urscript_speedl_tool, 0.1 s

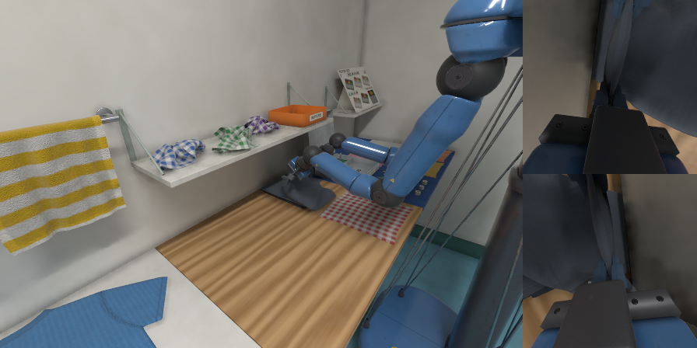R 188 504 1156, -63 72 29, -54 -68 49, 11. L 105 504 1065, -35 72 60, 54 68 -49, 12. Base. Camera 1408, -3 41 91, 100 6 0

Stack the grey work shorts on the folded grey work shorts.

speedl(in_tool([-0.022, 0.019, 0.103, 0.21, -0.01, 0.03]), a=5) # right
rq_move(235) # right
speedl(in_tool([-0.020, -0.020, 0.102, -0.23, -0.01, -0.04]), a=5) # left
rq_move(239) # left
set_base([0.000, 0.000, 0.00])
